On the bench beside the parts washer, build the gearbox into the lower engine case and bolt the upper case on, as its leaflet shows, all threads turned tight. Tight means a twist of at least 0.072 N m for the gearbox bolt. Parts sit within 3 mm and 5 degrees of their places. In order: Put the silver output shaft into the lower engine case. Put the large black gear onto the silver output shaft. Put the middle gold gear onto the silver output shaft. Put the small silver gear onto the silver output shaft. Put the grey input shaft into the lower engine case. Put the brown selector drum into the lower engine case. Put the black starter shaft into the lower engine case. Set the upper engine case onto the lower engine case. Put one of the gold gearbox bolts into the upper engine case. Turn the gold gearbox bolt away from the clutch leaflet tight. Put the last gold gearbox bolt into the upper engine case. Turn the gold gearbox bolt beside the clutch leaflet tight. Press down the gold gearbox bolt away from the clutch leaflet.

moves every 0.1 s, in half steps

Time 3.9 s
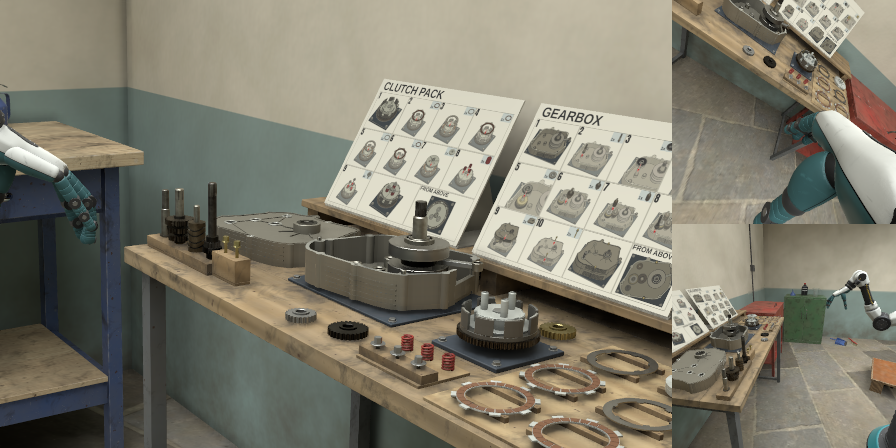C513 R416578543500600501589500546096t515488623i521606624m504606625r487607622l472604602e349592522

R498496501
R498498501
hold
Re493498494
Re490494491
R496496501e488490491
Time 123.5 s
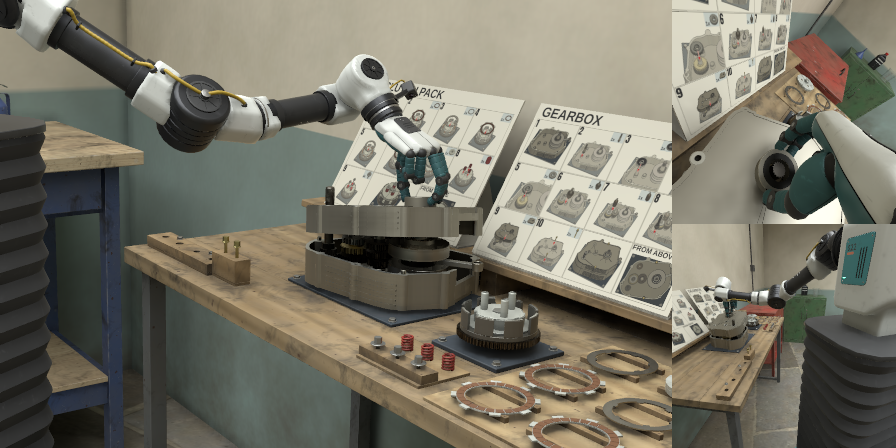C513 R542589673511599498572491431046t514512625i525572625m506573625r490543556l478542551e447554653

hold
hold
R494486499
hold
hold
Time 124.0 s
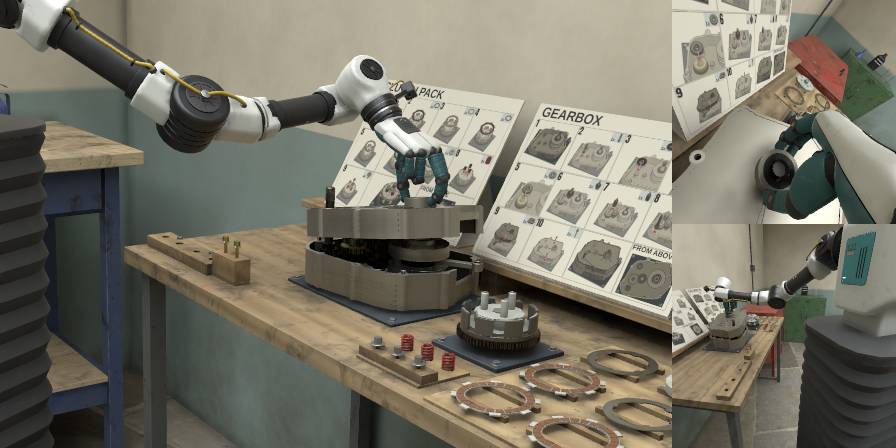C513 R542589673511599498572490431046t514512625i525572625m506573625r490543556l478542551e446554653

R495492497502498500500
R495498497
R495500497t500534492i497485496m500485494
R495502497503498503500
R495502497505498503500
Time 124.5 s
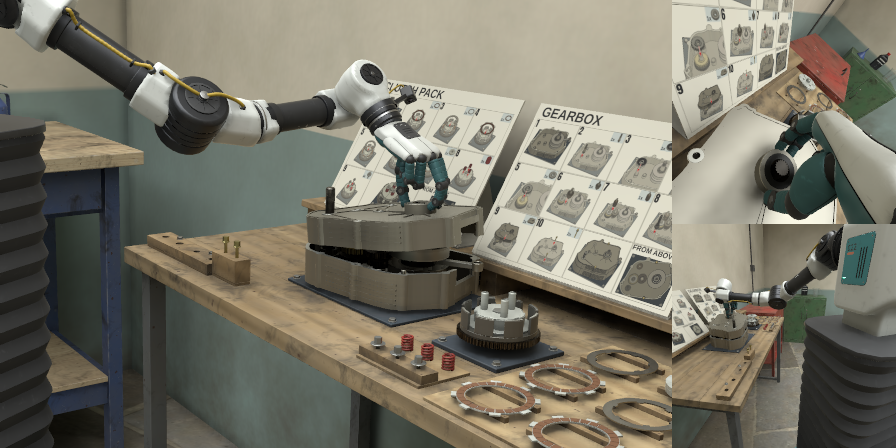C513 R542592672511599499572491432046t513512624i524572625m506573625r490543556l478542551e446554652

R495502495505500503500
R495500497505500503500
R495500497505500503500
R495502497
R495504497504500501500
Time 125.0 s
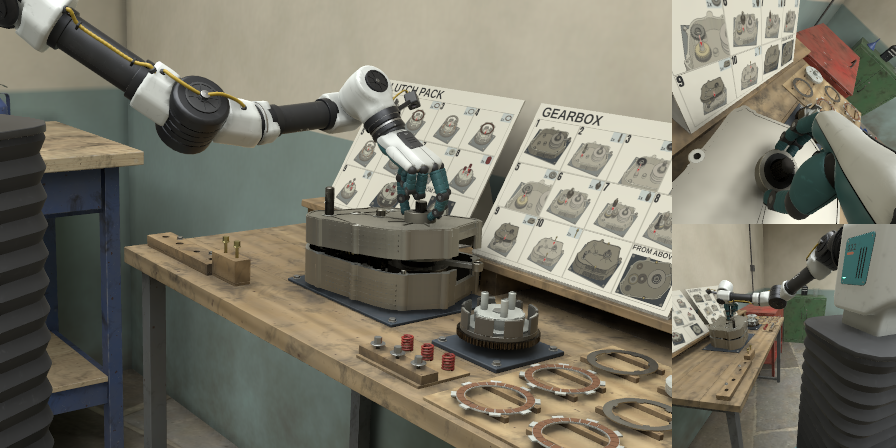C513 R543595672508600503572497431046t514512624i524572625m506573625r490543556l478542551e446554652

R493504496503500503500
R493502496503500503500
R493502496
R493504496502500500500
hold
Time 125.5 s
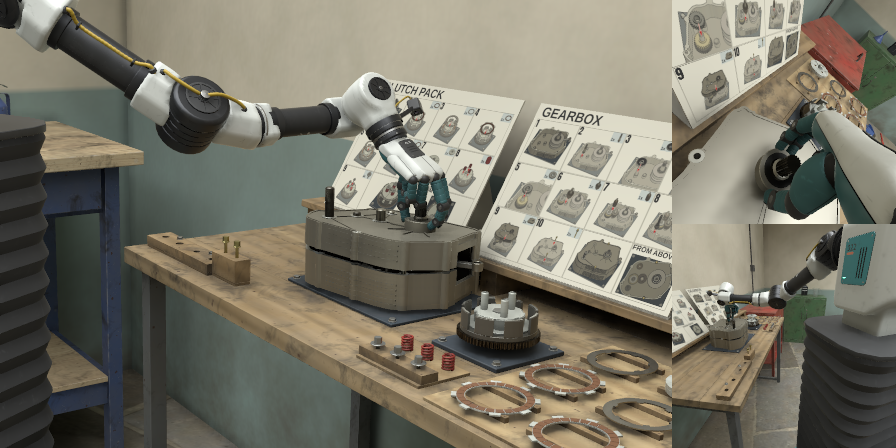C513 R543599672505600506572501431046t514513624i524573625m506574625r490543556l478542551e446554652

R492494498
hold
hold
R492494498500502500500
R492494498500504500500
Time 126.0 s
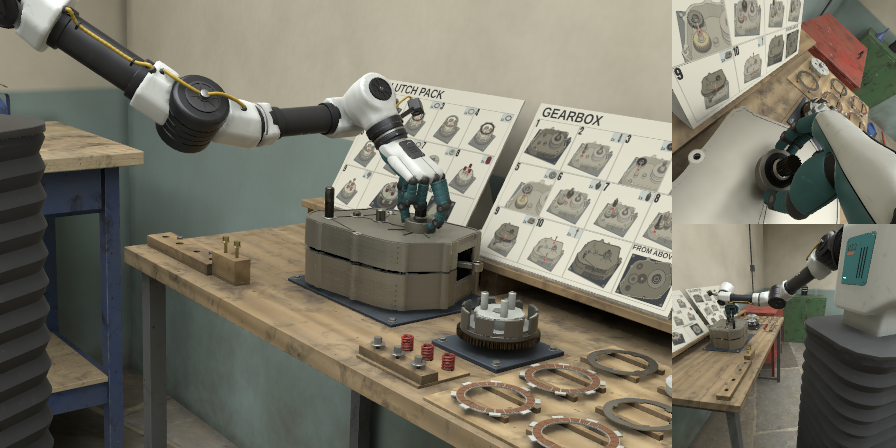C513 R543599672505600507572501430046t513513624i524573625m506574625r490543556l478542551e446554653

R492492498500508500500
R492492498500512500500
R492490498500514500500
R492490498498514500500t504532493m500483493
hold
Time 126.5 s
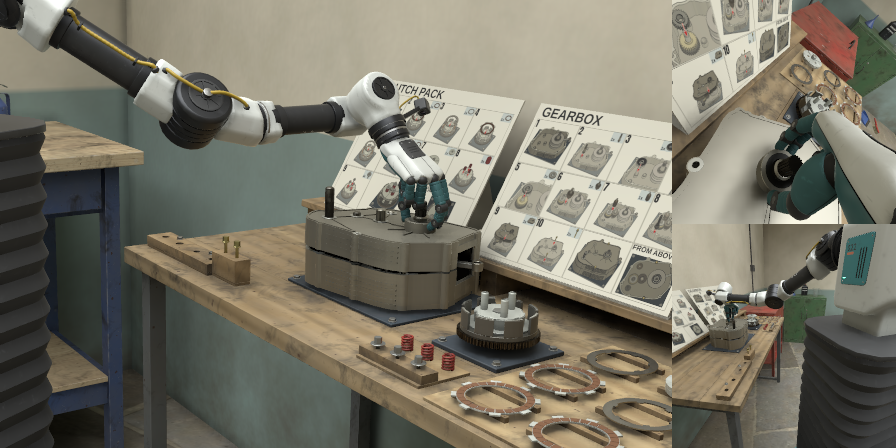C513 R543599672505600507565502424045t510513624i524573625m506575625r490543556l478542551e447553657

Rt507532493i497483495m500482493
hold
Rt509532493
hold
R491488496499504498500
R491482496499510498500
R491480496498514500500t510532493
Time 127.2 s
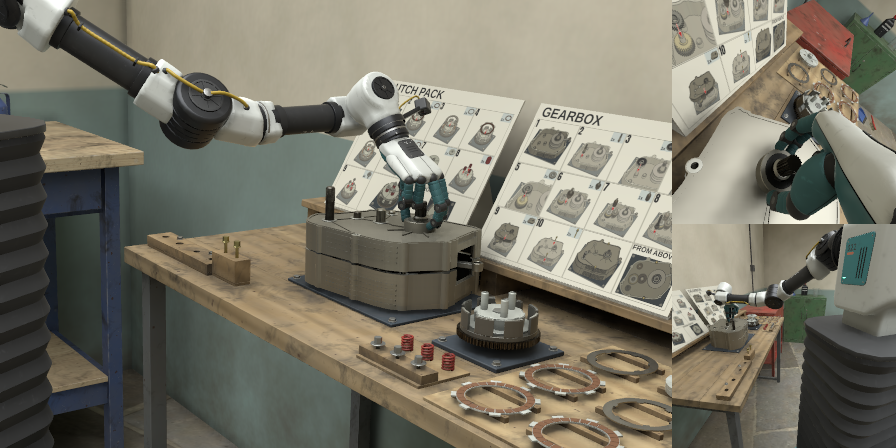C513 R543599672506600507562501422045t510513624i524572625m507575625r490543556l478542551e447553657

R493480496498516500500
R493480496500514500500
Rt513533493
hold
Rt515533493
hold
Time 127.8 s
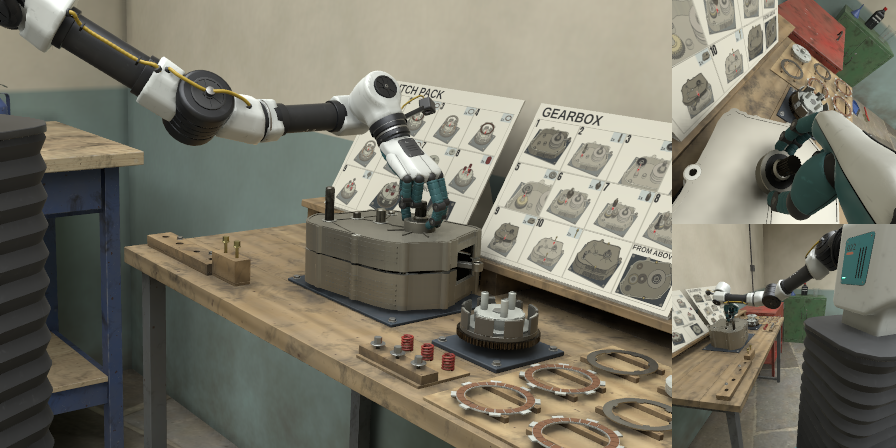C513 R543598672506600506558501418046t509513624i525572625m507574625r490543556l478542551e447552660

R493482496500502500500
R493482496500496498500t515534492
R495486497500490498500
R492514498500488502500t499523493i500492499m499490499
R497516495500488502500t494517494i500494500m499496501
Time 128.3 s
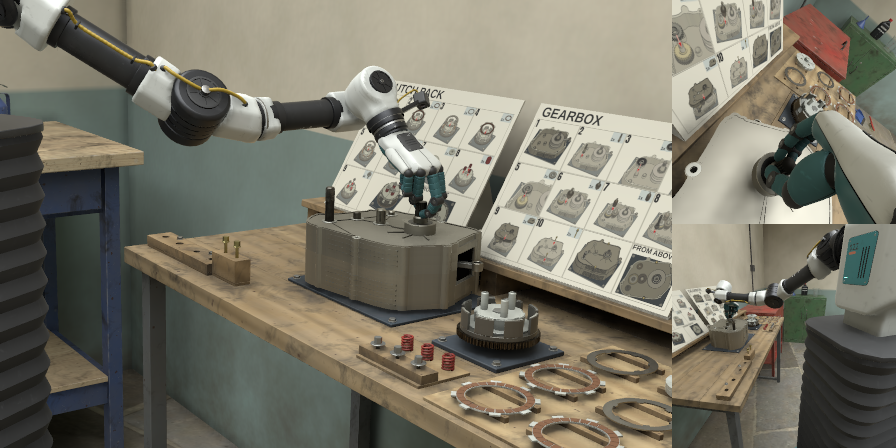C513 R543596672508600506564499423007t524535621i522557622m506558619r490543556l478542551e447553658

Rt493518494i500493499m500495501
R493518496t494520492i500493498m500494500
R493518496499500504500t494522492i499493498m500493500
Rt494523491
hold
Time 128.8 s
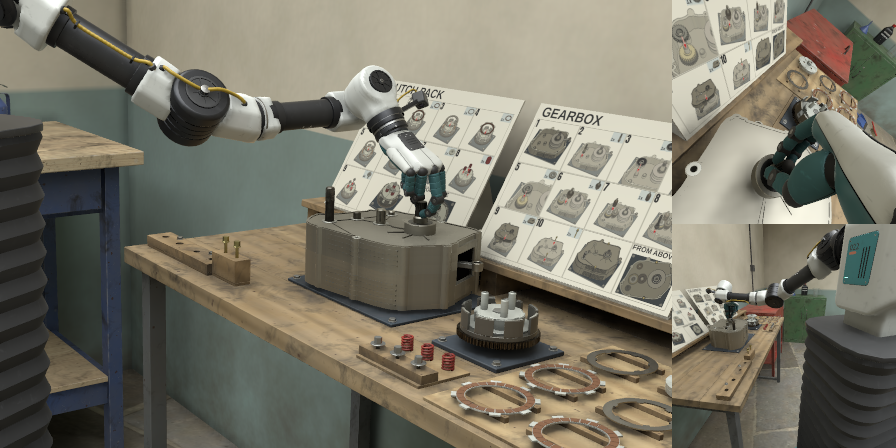C513 R543595672508600506565499424005t524535622i522554622m505556620r490543556l478542551e447553657

R490510498
R491492496
R491484496t493523491m500493498
hold
R491486494m500491496
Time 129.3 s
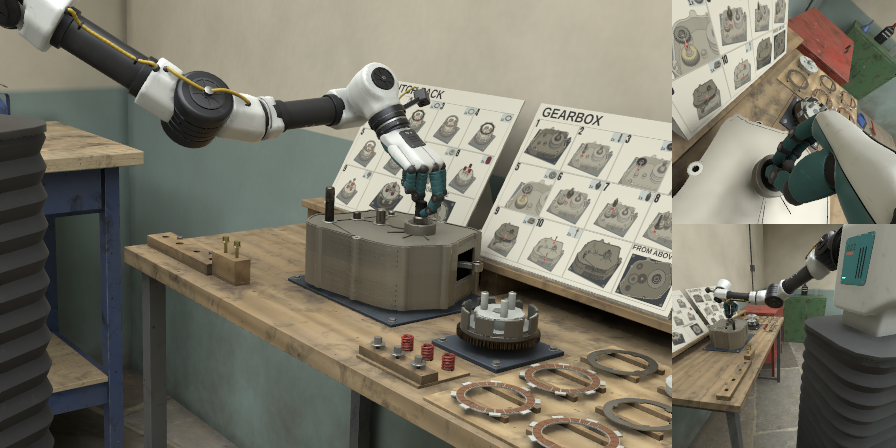C513 R543595672507600506565500424004t523537622i522554622m505557623r490543556l478542551e447553656

Rt494524489i499491497m500487494
hold
R491496494t497518494i499493498m500490496
Rt498506498i500498499m500497498
Rt500499500i500502500m500502500
Rt499498500i500504500m499504500
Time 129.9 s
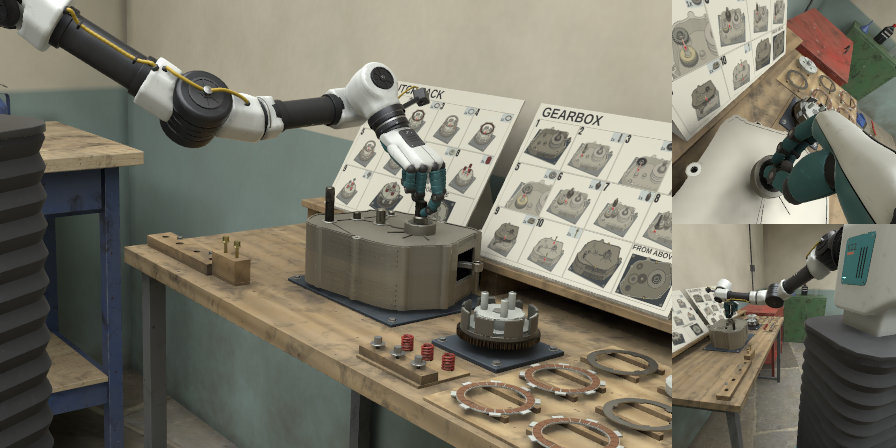C513 R543594672507600506565500424006t525534623i522554623m506557623r490543556l478542551e447552656

Rt498496499i500506500m499506500
Rt493483500i500520501m500518501r500498504l500499502
R492500498501498502500t490470500i501524503m501521502r500499503l501498505
R494482500501492502500t490472500i501522502m501520502r500498506l500499504
R494458500500484500500t496489500r500500504
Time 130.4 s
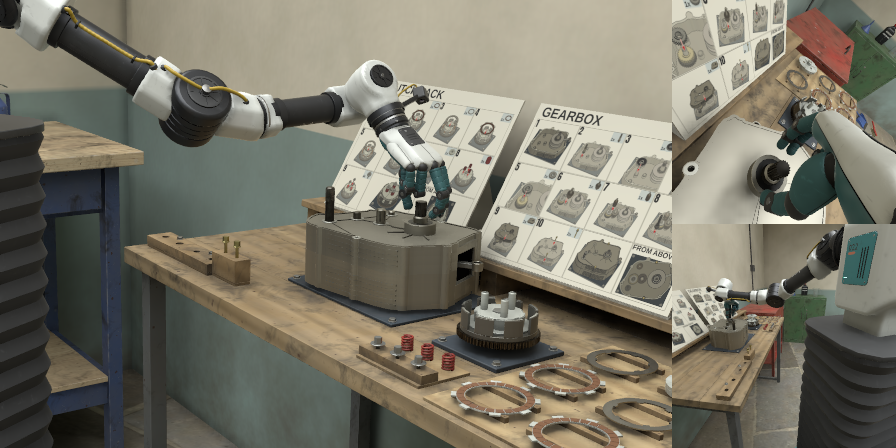C513 R543593671506600506567501425060t516506624i523580626m506581625r490541560l478540555e448552654

R491438504500476500500t499501501i501506500m500506500r500500504l500500502
R482432512500470502500t501504501r500500502
R460450533497464503500r500500502l501500502
R440478557497460503500t500501500r500500502
R430502571497460503500l500500502
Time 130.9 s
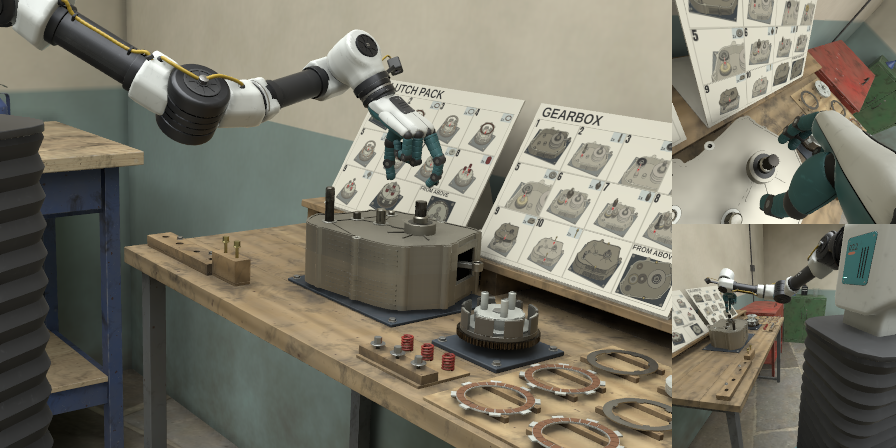C513 R536581678504600506584500446065t515506625i524586626m506587625r490541565l478540558e448549641

R429510575498460501500r500499501
R431512575498460501500l500499501
R431510575498460501500
R431506577497462503500
R431502577497462503500l501500500
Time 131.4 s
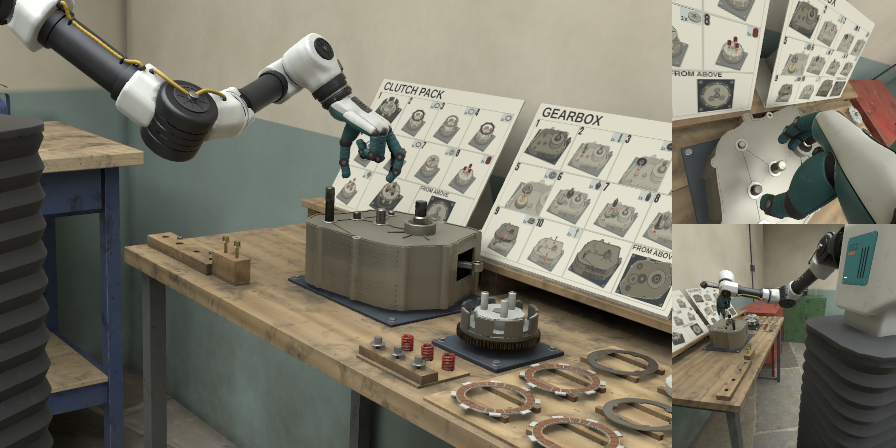C513 R519584696501600503598500478065t515507625i524586626m506587625r490540566l478539559e443556639

R430494579498460501500
R430490581498460500500
R431484581498460500500
R432482580496460501500
R434480578498460501500
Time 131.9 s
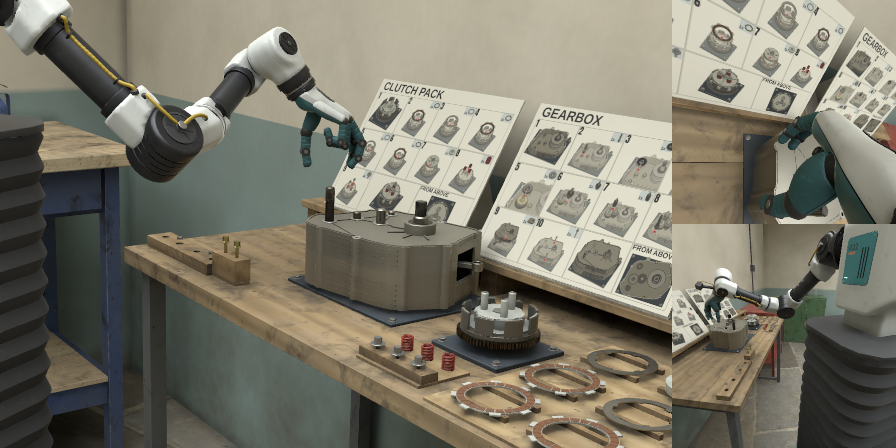C513 R501582716500600501599500513065t515507625i524586626m506587625r490540566l479539559e436567651

R439486575498462500500
R454508556500468500500
R470528536500474500500
R486526513
R495510503
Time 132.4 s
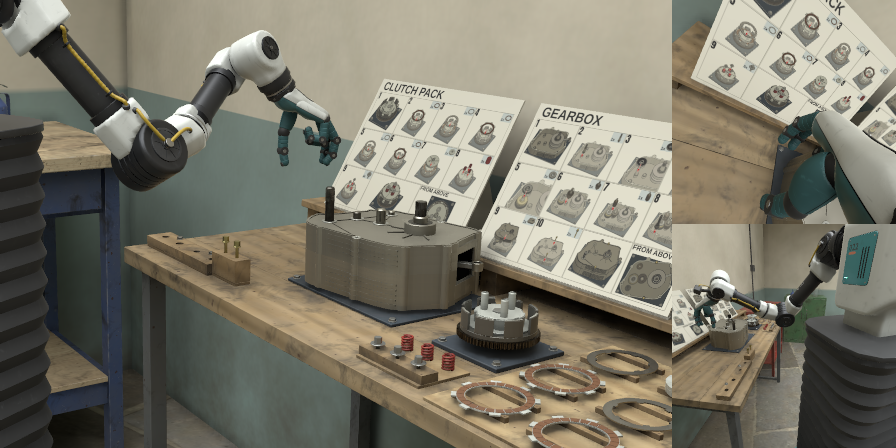C513 R491585729500600500593500538065t515507625i524586626m506587625r490540566l479539559e429573660

hold
hold
hold
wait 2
R500498502500498500500
hold
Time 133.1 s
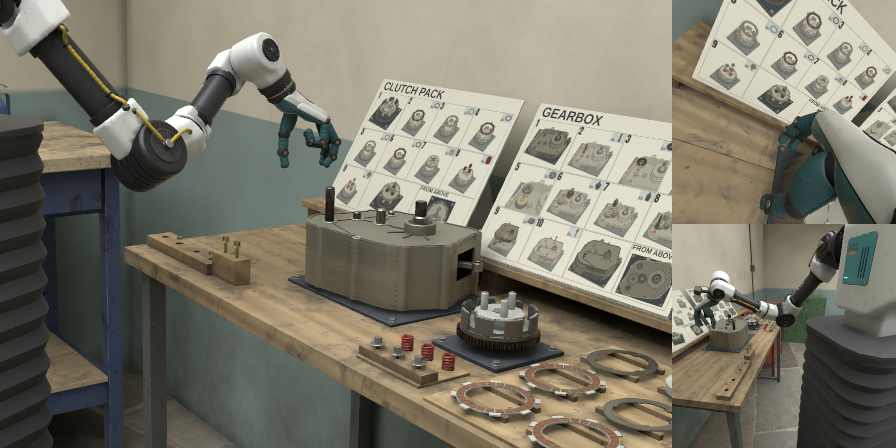C513 R492585729500600500592500538065t515507625i524586626m506587625r490540566l479539559e429573660

hold
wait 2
Rt500498500i499503500m500495499
Rt500492500i496510500m499478490
Rt500486499i494515499m499464472
Rt500484498i494514498m500466460
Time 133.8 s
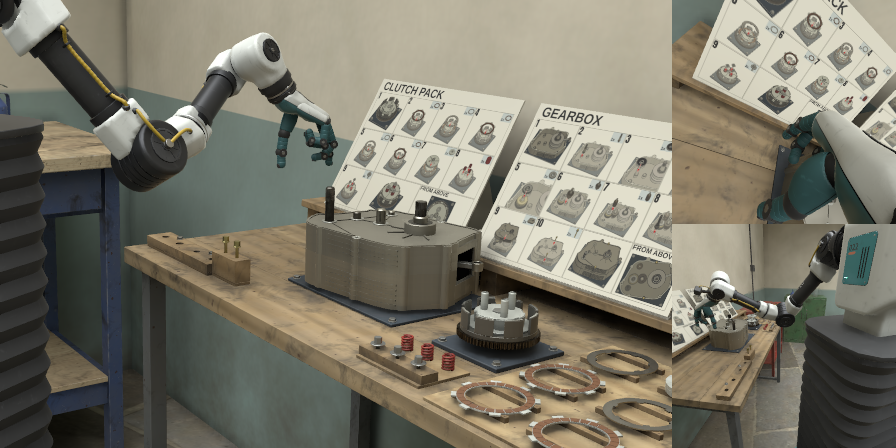C513 R492585729500600500592500538066t515496624i519600625m505555604r490540566l479539559e429573660

Ri495509498m501482463
Ri498504499m500496481
Ri499501500m501499492
Rm500499497
Ri499500500
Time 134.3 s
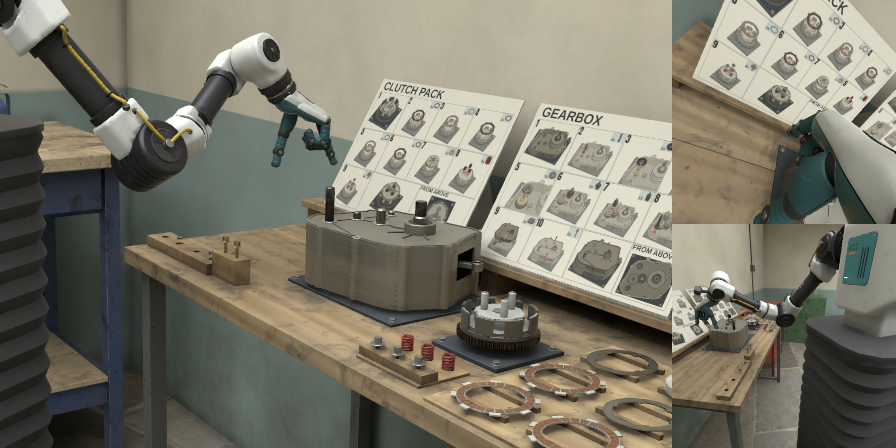C513 R492585729500600500592500538071t515488623i516604624m506544575r490540566l479539559e429573660

Rm500500499 B498498495
B491492483
B483485469
B477480458
R499496487 B475478453
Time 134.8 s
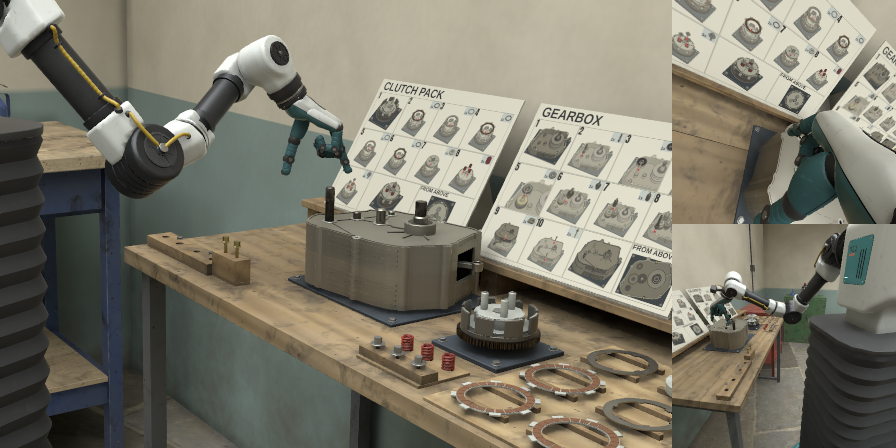C513 R499585704500600500596500529071t515488623i515605624m506544575r490540566l479539559e430572643

B477480456
B482484466
B490491481
hold
hold
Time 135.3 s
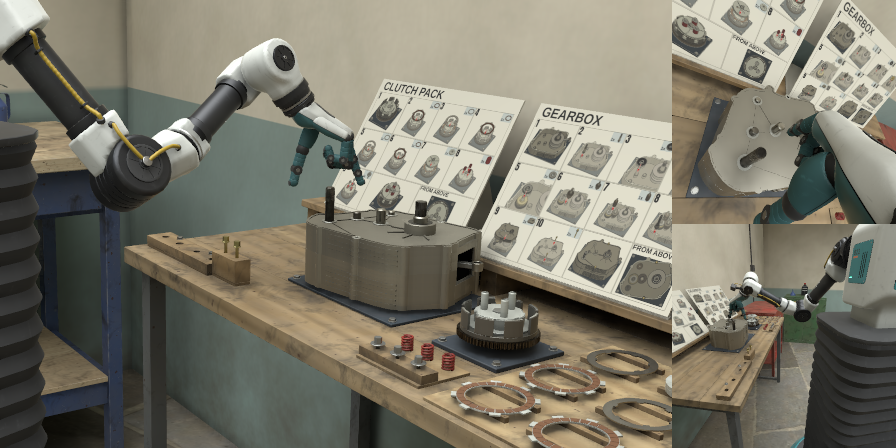C513 R502585682500600500598500521071t515488623i515605624m506544575r490540566l479539559e428573626

hold
hold
hold
hold
hold
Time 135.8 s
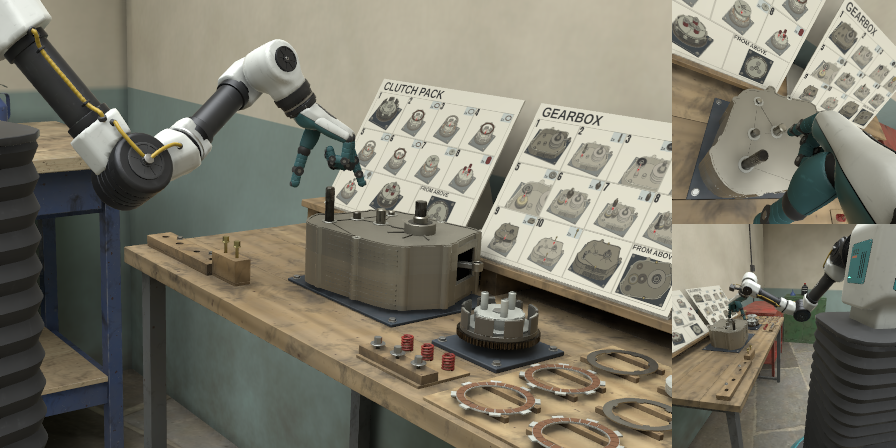C513 R503585682500600500598500521071t515488623i515605624m506544575r490540566l479539559e428573625

hold
hold
hold
hold
R491478502500488500500t500515502i500490502
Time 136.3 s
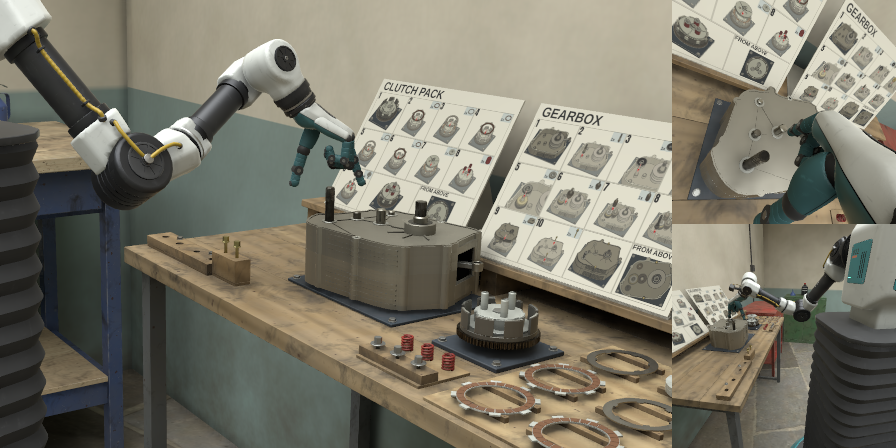C513 R503585682500600500598500521070t515489623i515605624m506544575r490540566l479539559e428573625

R482464506500474500500t500517499i500489501
R465474514500466500500t500515496i500487499
R450502518500464500500t500510490i500489492
R440518524500462500500t501511485i501486483
R440522524500462500500t501512487i501489485
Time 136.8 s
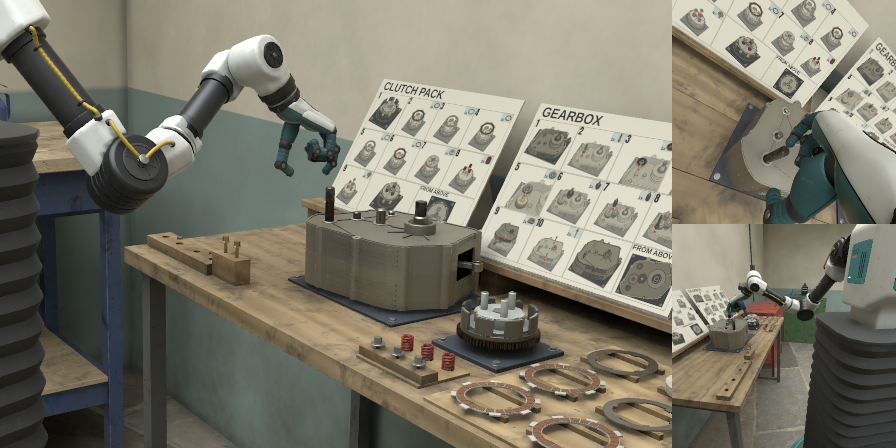C513 R492584686500600499587500550032t516514611i516579612m506544575r490540566l479539559e428573619

R443522522502462500500t501513492i501490491
R441522520502462500500t501508497i501490498
R441520520500462500500t500505500i501489500
R441520522500462502500t501506500i501495500
R439518521500462502500t500501500i500500499
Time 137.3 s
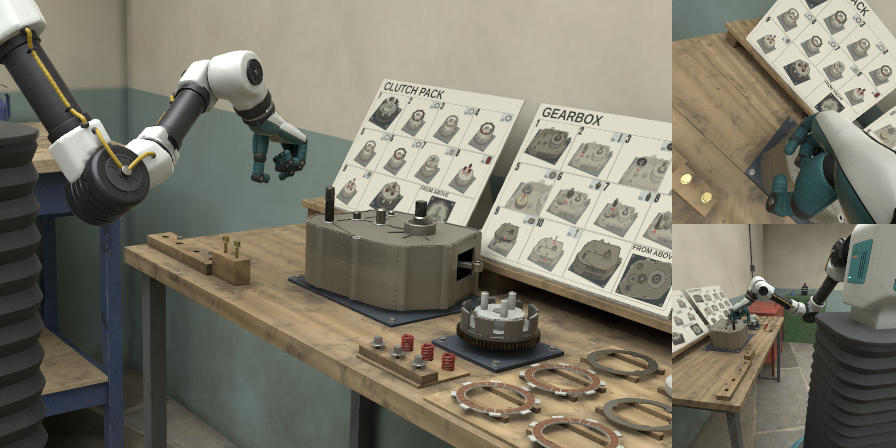C513 R478590691500600499566500576013t517527607i517567608m506544574r490540566l479539559e422576614

R439518521500462500500t500501499i501495498m500500499r500500499l500500499
R439516521500462500500i500498500m501500500r500500501l500500501
R441520520500462500500m501500500r500500501l500500501
R446526519501462502500t501508498i501494498m500500498r500500498l500500499
R450534516501462502500t500502500i500498500m499500500r500500499l500500499
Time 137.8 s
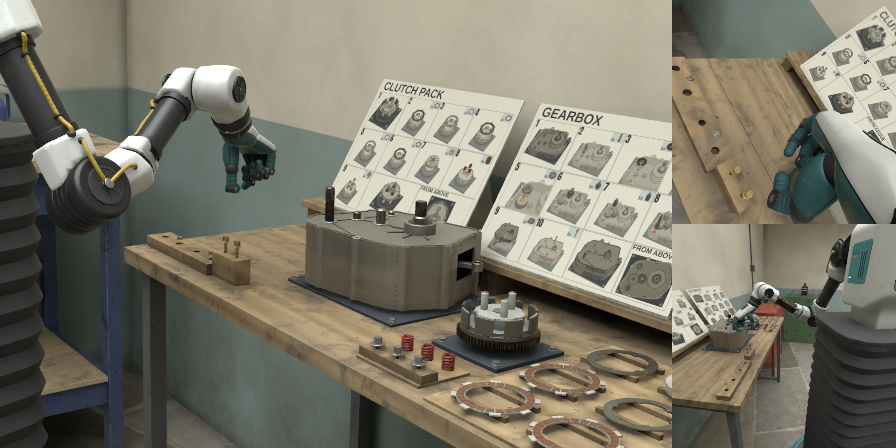C513 R463596696500600500537500593007t517530605i518562606m507544573r490540565l478539559e415580614

R460542512500462500500t501505499i501495498m499500498r500500498l501500498
R469550508500462500500t500498502i499504502m500500501r500500501l501500501
R482554506500466500500t500498501
R491550504500474500500m500500502l500500501
R495532503500484500500i500501500
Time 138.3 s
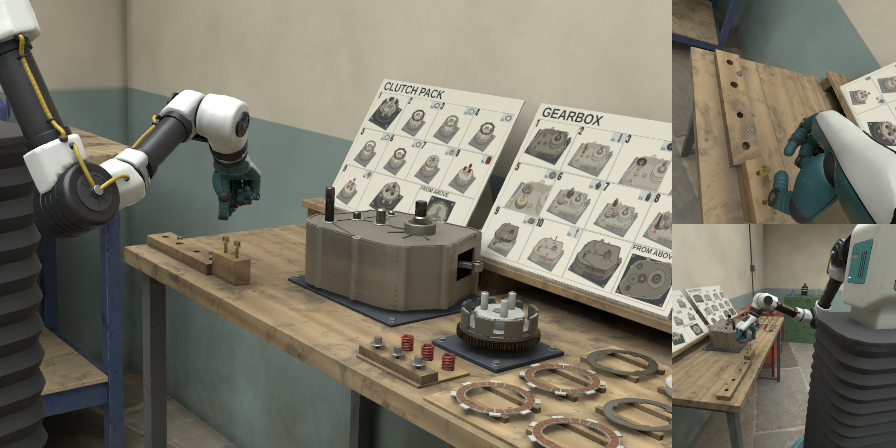C513 R458609697500600500509500600010t517529606i517565608m506543574r490540566l479539559e411582613

hold
hold
hold
R500514500
R500534500
R498544500
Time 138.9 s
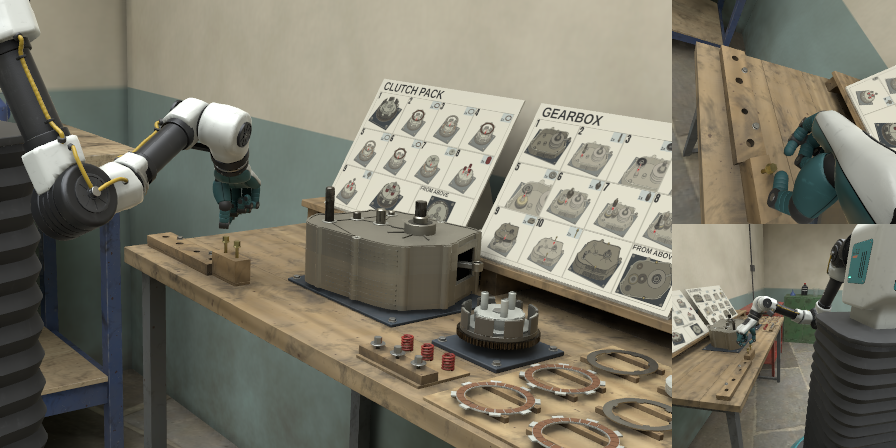C513 R458613697500600500508500600010t517529606i518565608m506543574r490540566l479539559e409583614

R498538501
R498522501
hold
hold
hold
Rt500505500i500495500
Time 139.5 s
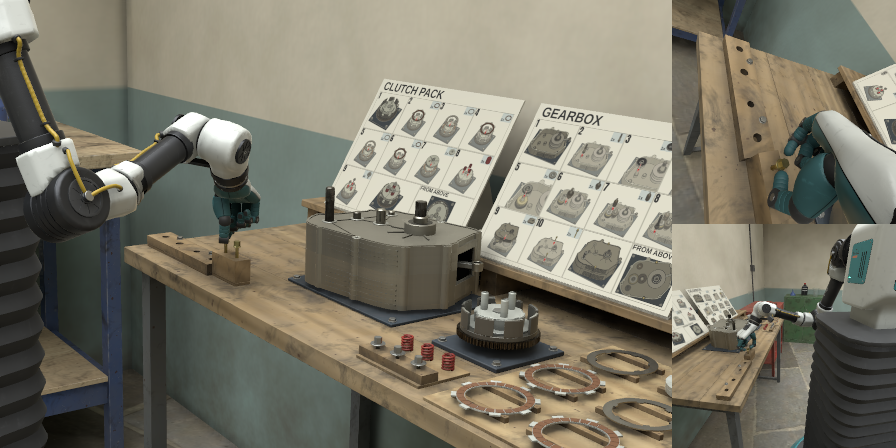C513 R458618697500600500508500600010t517529606i518565608m506543574r490540566l479539559e407584614

hold
Ri500495500
Ri500495500
Rt500501500i501495500
Rt500502500i501495500
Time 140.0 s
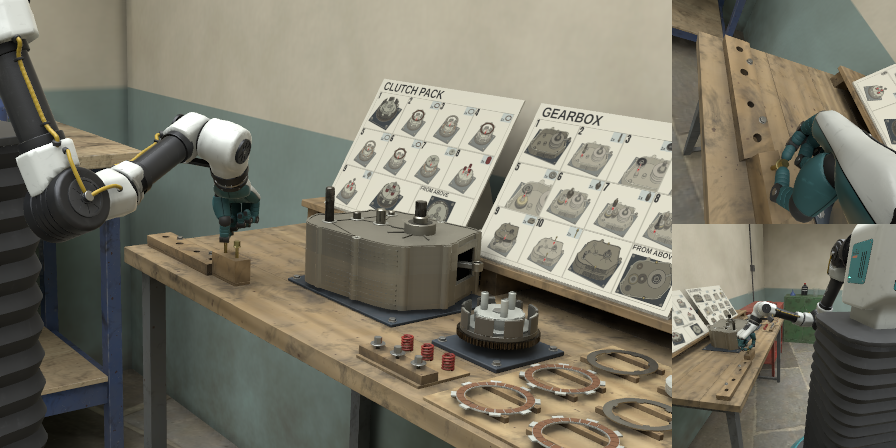C513 R458618697500600500508500600001t517534606i519557608m506543574r490540566l479539559e407584614

Rt500499500i500499499
Rt500502498i500497498m500500499r500500499l500500499
Rt501505497i501495497m500500497r500500497l500500497
Rt501507496i501493496l501500497
R498488500t501506497m500500497r500500497
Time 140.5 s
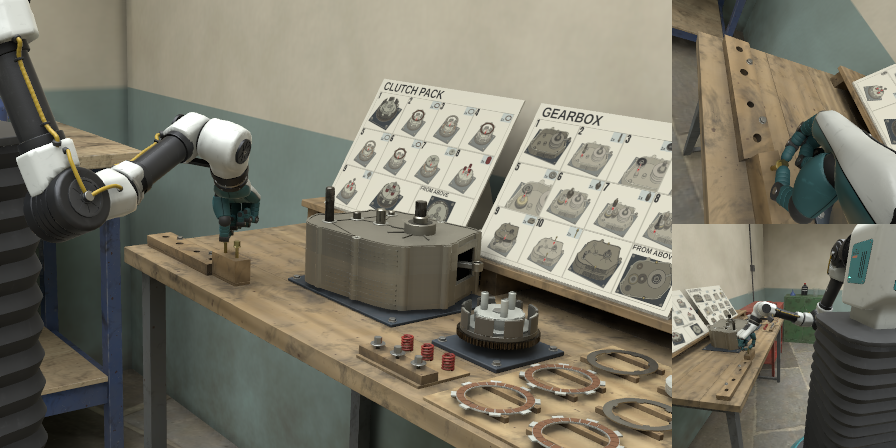C513 R458618697500600500508500600000t518535605i519556608m506544572r490540563l479539557e407584614

R498468500500498500500t501507497i502492496m500500497r500500497l501501498
R498446500500494500500m500500497l501501498
R500432500500488500500m500500497r500500497l500500498
R507426496500484500500m500500497l500500498
R522420485502482500500m500500497r500501497l500500498
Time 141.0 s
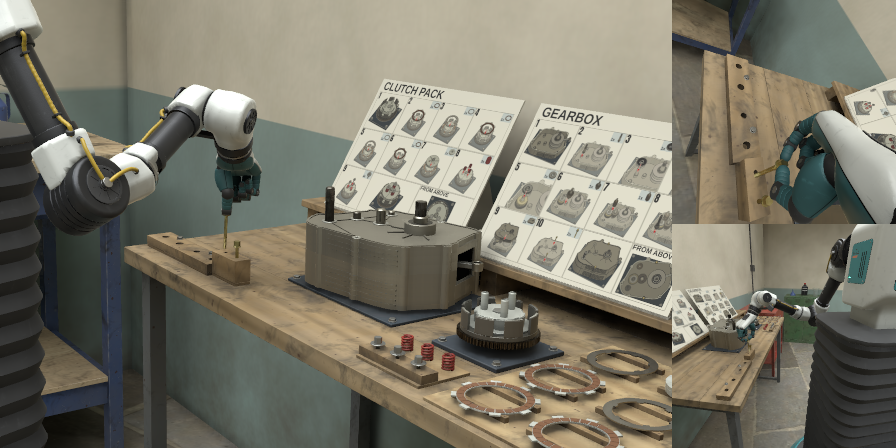C513 R459604696501600500499500600000t518535605i520556608m506544567r490540559l479540553e415580612

R545422470502484500500
R565436457502484500500t500507497i500492496m500500497r500501498l500501498
R579452450502488500500
R584464447504492501500
R586472446m500501499r500502499l500501499
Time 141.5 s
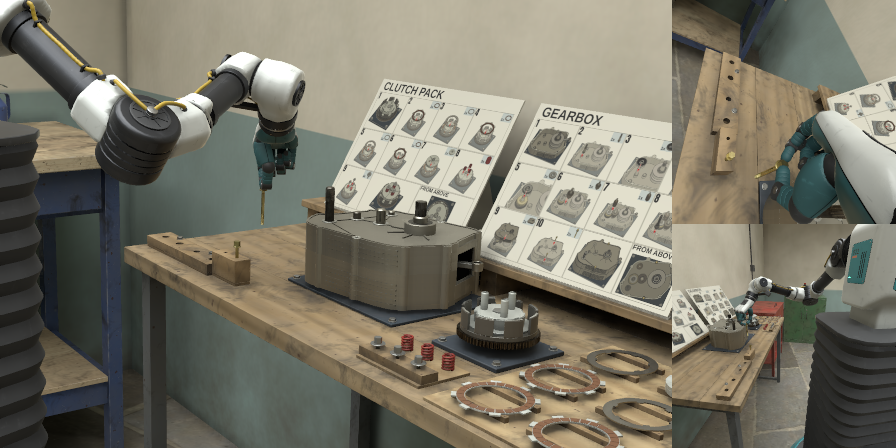C513 R477591685500600502488498599000t517535606i519556608m506544563r490541557l478541551e436556596

R586476446502500500500
R589476444502506499500
R586476446504510499500
R589474444502514499500
R589474444502518499500
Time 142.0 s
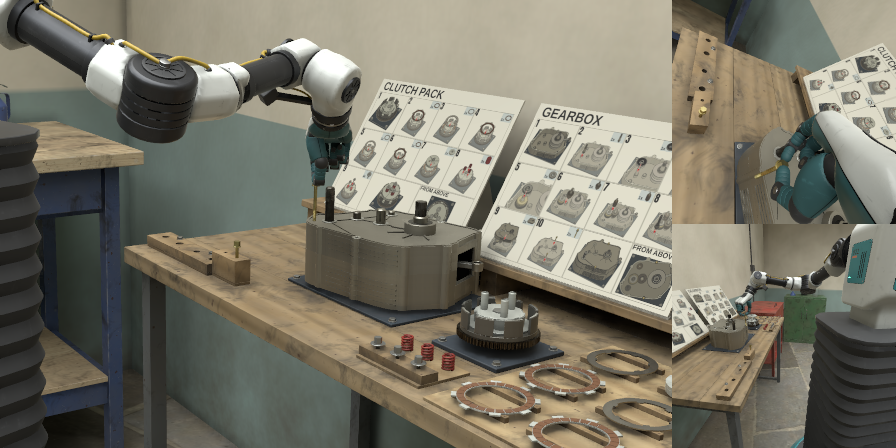C513 R501586671501600505496495600000t517535606i519556608m506545563r490543556l478542550e443541592

R584474447502520499500
R578474452500520500500
R559490464500514500500
R530520481
R508532494
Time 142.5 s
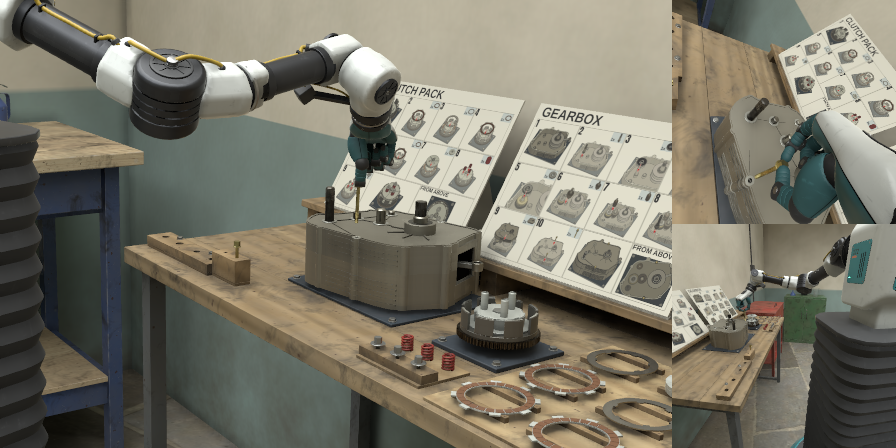C513 R516586661501600506508494600000t517535606i519556608m506545563r490543556l478542550e446540596

R498520500
hold
hold
hold
R498502501
R500508500
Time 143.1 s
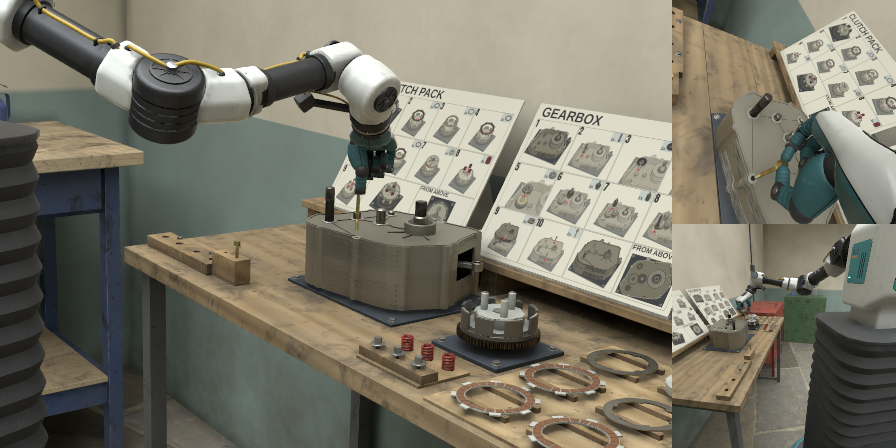C513 R516587661501600506507494600000t517535606i519556608m506545563r490543556l478542550e446542597

R500512502
R498510501
R496506501
R496504499
R498504500
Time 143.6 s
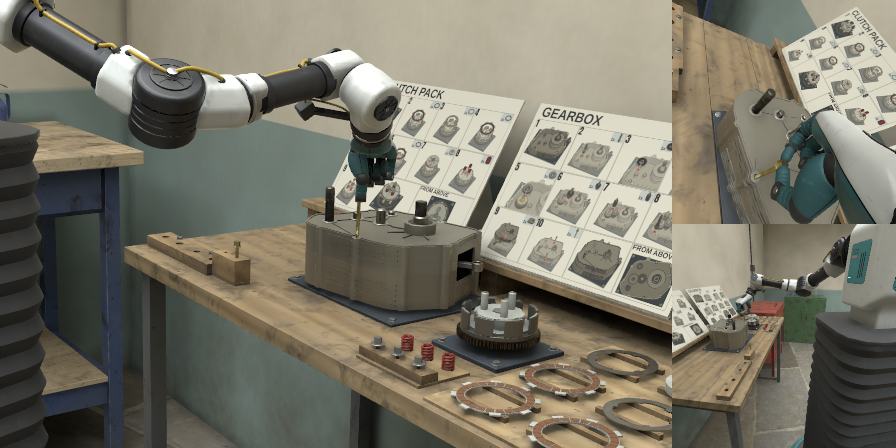C513 R516590662501600506507494600000t517535606i519556608m506545563r490543556l478542550e445544599

R498506500
Rt501507497i502491494
R496498501
hold
hold
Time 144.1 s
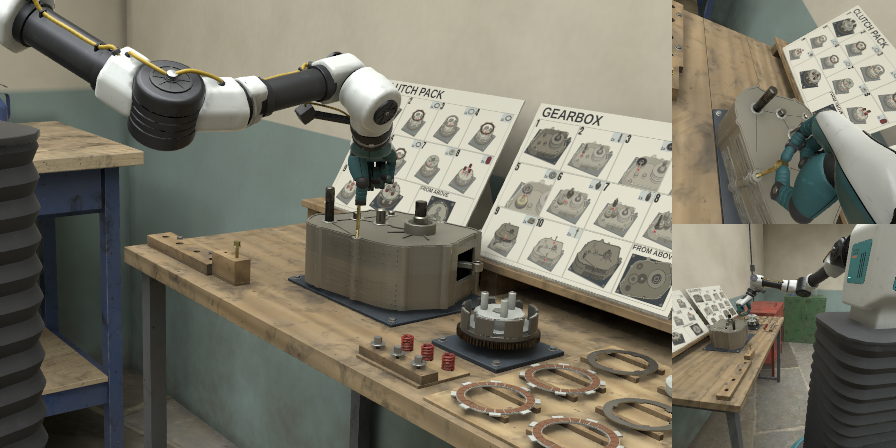C513 R516592661501600506507494600000t518535606i519556608m506545563r490543556l478542550e445544599

hold
R498512501
R498526501
R495536503
R496534501
R496536501
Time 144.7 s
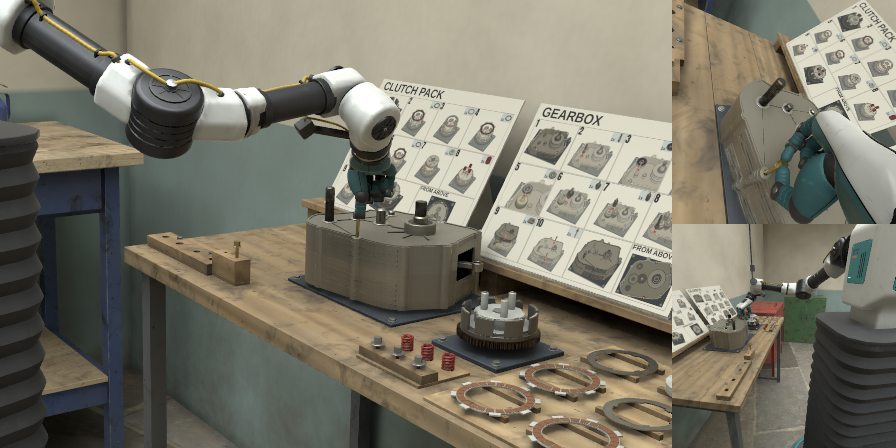C513 R516599662501600506508494600000t518535606i519556608m506545563r490543556l478542550e444548601

R498532501
R498524501
R498512501
R498504501
hold
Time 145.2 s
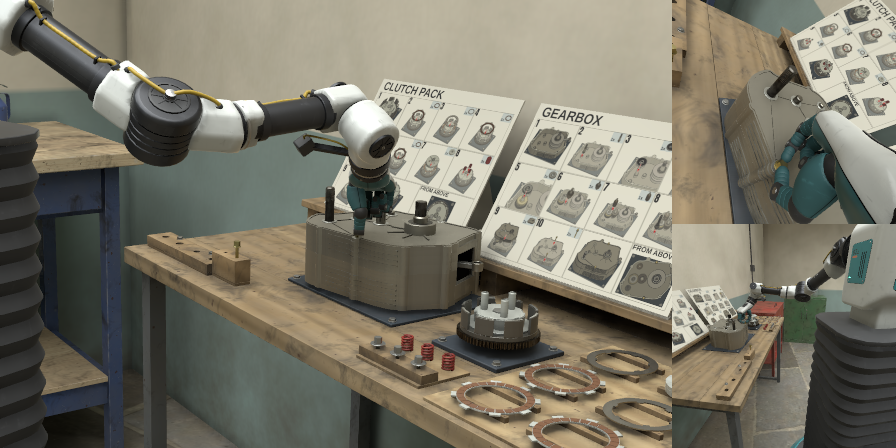C513 R516604661501600506507494600000t518534606i519555608m506545563r490543556l478542550e443550604

hold
R496500501493500502500t501513494i502489493m500500501l500500501
R494500499487502503500t501517491i503485490
R494500499489514503500t502517491
R494500499495530503500i502484489
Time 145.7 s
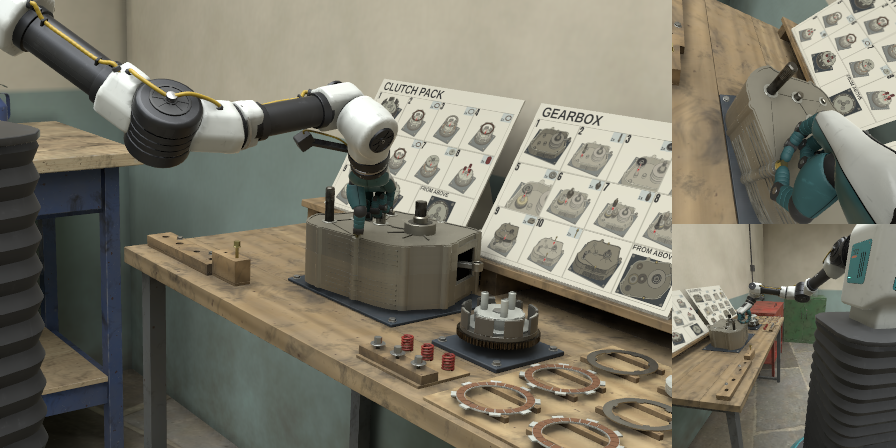C513 R516604661500600500511500599000t518535606i520555608m506545563r490543556l478542551e443551604

R495500497499552504500m500500499
R495500497501568504500
R494500499501576502500
R492500498503578503500
R492500500503578503500
